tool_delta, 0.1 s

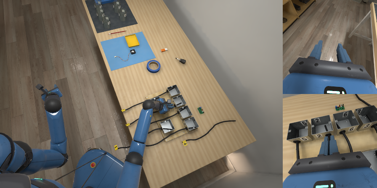R 270 991 361, 78 59 21, 30 -6 -95, 7. L -507 886 421, -46 57 68, 83 0 56, 48. Base. Camera 1048, 6 91 41, 100 -6 0

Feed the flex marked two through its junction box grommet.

R499493504493497507516 L500500500 B500500500
